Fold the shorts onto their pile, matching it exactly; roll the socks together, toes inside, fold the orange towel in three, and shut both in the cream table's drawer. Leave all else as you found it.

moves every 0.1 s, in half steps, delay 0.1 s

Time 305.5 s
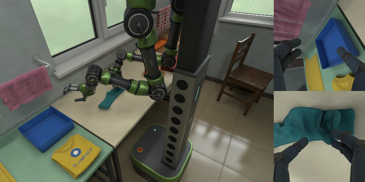C538 R452690509495600492553509584044t500469645i512531647m488531647e550642521 L399651430410544506544589514071t500544646i512456647m488457647e522639430

R528496539506498497500t500504499i500497499m500496499
R528500539506498497500t500501500i500498500m500498500
R529506538506498497500t500504500i500497500m500497500
R529510538505498496500t500501501
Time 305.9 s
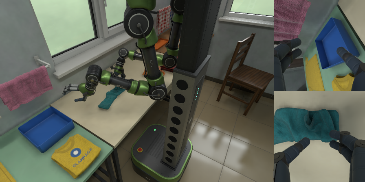C538 R457690516497600496552505585038t500473645i512527646m488527646e553642521 L399651430410544506544589514071t500544646i512456647m488457647e522639430

R527512534505498496500t500503500i500497500m500497500
R523514532506498497500t500500501i500499500m500499500
R520514525
R517512519504500498500t500499500
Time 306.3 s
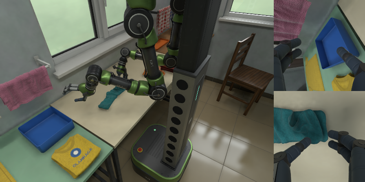C538 R462693523499600499551501586034t500474646i512525646m488525646e556642521 L399651430410544506544589514071t500544646i512456647m488457647e522639430

R510506510
hold
R502500501
hold
hold
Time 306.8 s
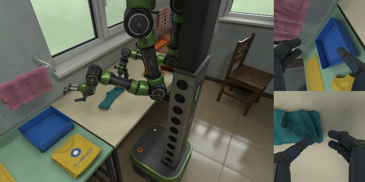C538 R463694524500600500551500586034t500474645i512525646m488525646e556642521 L399651430410544506544589514071t500544646i512456647m488457647e522639430

R501502498t500499500i500501500m500501500
R501506498499500502500t500498500i500502500m500503500
R499512497499498502500
R499516497496498502500t500496500i500504500m500504500
R498520496496498502500
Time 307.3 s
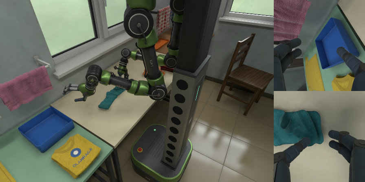C538 R463695524500600499551501586037t500472645i512526646m488527646e556642521 L399651430410544506544589514071t500544646i512456647m488457647e522639430

R498522496496498502500
R499522495
R500524496
R500522496
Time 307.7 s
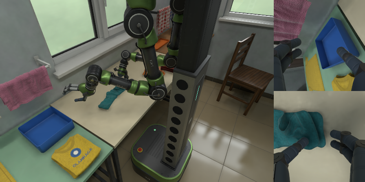C538 R462699523499600497550503587043t500469645i512529646m488529646e556642521 L399651430410544506544589514071t500544646i512456647m488457647e522639430

R501520498
R501516498
R501512498
hold
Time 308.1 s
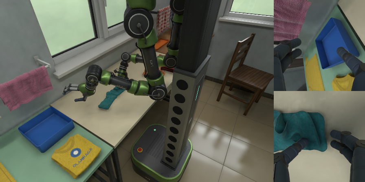C538 R462703523498600497549503587043t500469645i512530646m488530646e555642521 L399651430410544506544589514071t500544646i512456647m488457647e522639430

hold
hold
R501504498500500500500t500501500i500499500m500499500
Rt500506499i500495499m500495499
R500504496t500500501i500499500m500499500
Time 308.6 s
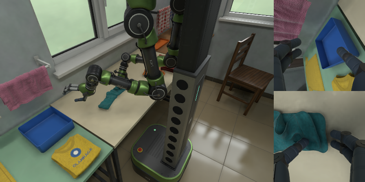C538 R461703523498600496549504587040t500472645i512528646m488529646e555642521 L399651430410544506544589514071t500544646i512456647m488457647e522639430

R500502496500500500500t500507499i500494499m500494499
R500502496t500501501i500498501m500498501
R499502495t500503500i500497500m500497500
R499502495500500500500t500511497i500491498m500491498
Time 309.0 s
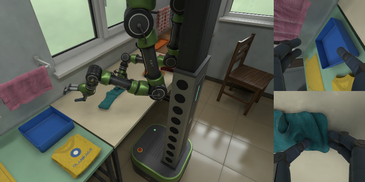C538 R461703522497600496549505587033t500475644i512525646m488525646e555642521 L399651430410544506544589514071t500544646i512456647m488457647e522639430

R499502495t500503501i500496500m500496500
R500502496t500502502i500497501m500497501
R500502496499500502500t500498501i500501501m500501501
R501502494t500508497i500492498m500492498
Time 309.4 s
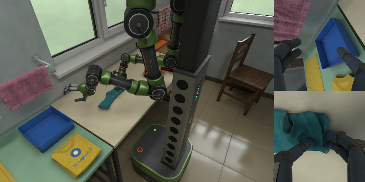C538 R461703521497600496549505587022t500482644i512521646m488521646e555642521 L399651430410544506544589514071t500544646i512456647m488457647e522639430

R500502493497500501500t500502501i500496500m500495500
R500502493
R499500495i500498501m500498501
R500502496t500501502i500496501m500496501
